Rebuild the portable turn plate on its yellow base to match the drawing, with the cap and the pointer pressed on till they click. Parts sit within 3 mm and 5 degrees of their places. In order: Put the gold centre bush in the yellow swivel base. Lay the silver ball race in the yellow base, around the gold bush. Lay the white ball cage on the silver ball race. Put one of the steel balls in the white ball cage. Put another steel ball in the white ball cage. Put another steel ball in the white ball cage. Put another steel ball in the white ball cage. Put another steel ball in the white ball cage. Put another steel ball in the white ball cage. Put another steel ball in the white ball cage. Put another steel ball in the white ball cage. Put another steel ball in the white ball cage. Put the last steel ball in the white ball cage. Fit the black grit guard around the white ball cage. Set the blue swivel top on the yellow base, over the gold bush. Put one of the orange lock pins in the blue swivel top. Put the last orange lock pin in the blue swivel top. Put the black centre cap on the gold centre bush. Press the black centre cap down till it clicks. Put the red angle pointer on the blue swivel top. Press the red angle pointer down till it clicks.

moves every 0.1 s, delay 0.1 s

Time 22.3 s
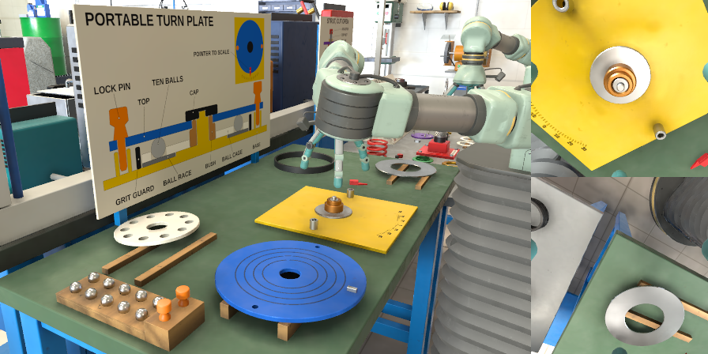C518 R652562599499600500447499415142t500419647i570541647m430541647e717522617 L539577501500600500419500559142t500581646i570460647m430460647e531529431

R494504497500490501500t500512500i490494500m510494500 L514501522500510499500t500487500i491505499m510506499
R492507497500486502500t500510499i491495499m509495499 L519502531501513498500t500489500i491505500m510506500
R489509496500482502500t500507499i491495499m509495499 L525503541501517498500t500493500i490506500m511506500
R487510496500480503500t500505500i490494500m510494500 L529503548502520497500t500495500i489506500m511506500
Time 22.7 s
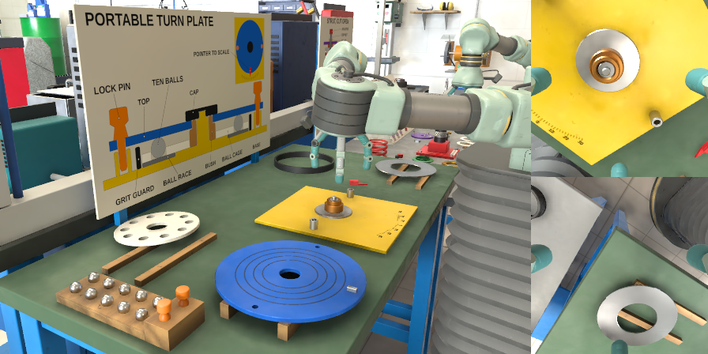C518 R650564598498600500456499410120t500432646i559534647m441534647e716522617 L543577508502600501426501567120t500567647i560466647m442466646e530529437

R486511495500478503500t500505500i489494500m511494500 L532504551502522497500t500496500i490506500m511506500
R486511495500477503500t500506500i489494500m511494500 L533504553502523497500t500495500i490506500m511506500
R485512495500477503500t500508500i490494500m510494500 L533504553502523497500t500493500i490506500m511506500
R485511495500477504500t500508500i490494499m510494499 L533504553503523497500t500492500i490506500m510506498
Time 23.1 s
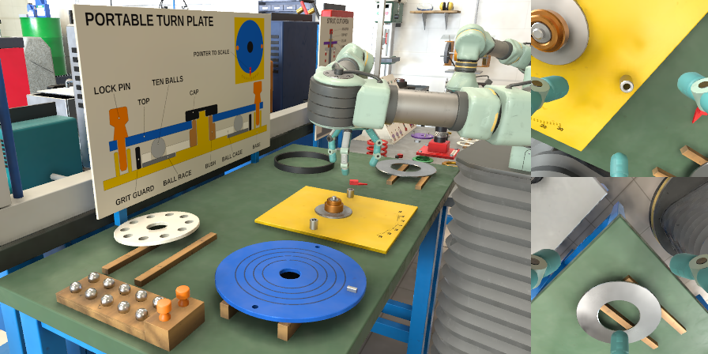C518 R645568597496600499479498402096t500439646i546527646m454527646e714524618 L553579524505600501444502583095t500561647i547473647m455474646e529529454

R485511495500477504500t500509500i490494495m510494495 L533504553503523497500t500491500i490506495m510506493
R485511495501477504500t500509500i490494491m510494491 L533504553503522498500t500491500i490506491m511506489
R485511495501477504500t500509500i488493488m512493488 L533504553504522498500t500491500i489506487m511506489
R485512495501477503500t500512495i490494491m510494491 L533503553504522498500t500489495i490506491m510506493
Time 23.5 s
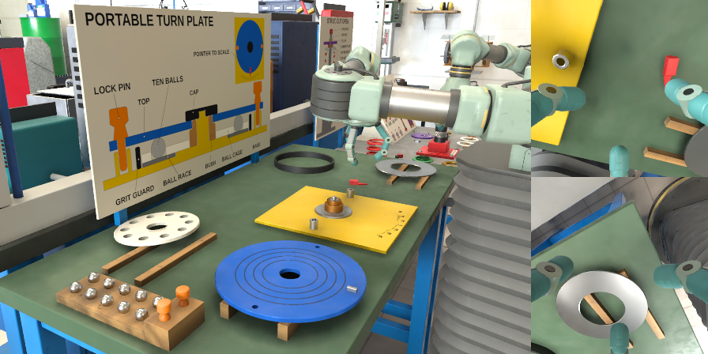C518 R640572596492600497505498400067t500450646i533519640m467519640e711525619 L564580542508600502467501594066t500550647i533481640m469482638e533530473

R485511494501477503500t500512492i490494495m510494495 L533504552504523497500t500488491i490506494m508505496
R485511494502477504500t500511489i498499498m502499498 L533504552504523497500t500488488i497502498m502502498
R485511495502477504500t500512490i496498499m504498499 L533504552504523498500t500487490i495502499m503502499
R485511495502477504500t500510494 L533504553505523498500t500490495m502501500
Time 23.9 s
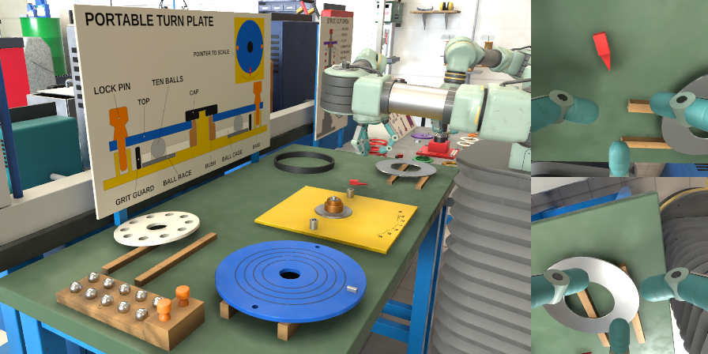C518 R634576595489599496533500406042t500467635i523514633m477514633e706527620 L576582561513599503495498600041t500532634i523487632m477487632e542530494

R485512495502477504500t500507498 L532504553505522498500t500493498
R485512494502478504500t500505499 L531507551505521498500t500498501i500501500m501500500
R484512494503478504500t500497502i495497498m505497498 L526517541504518498500t500505502i497502499m504502499e531516538
R485514494503478504500t500494501i499500500m501500500e489505502 L519527530504513499500t500498499i500501500m500500501e524523527
